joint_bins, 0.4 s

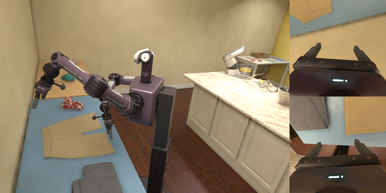R joints 87 -3 -94 103 -72 8 160, 245 145 971, -27 18 -95, 56 -77 -30, 110. L joints 157 47 -140 85 -81 22 135, 556 414 1288, 40 14 -91, -34 94 0, 110. Torso joints 778. Base. Camera -290 1217 1846, 25 -87 -42, -95 -31 8

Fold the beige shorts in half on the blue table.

148 102 102 124 129 116 130 255 128 128 128 129 128 127 129 255 129 128 128 128
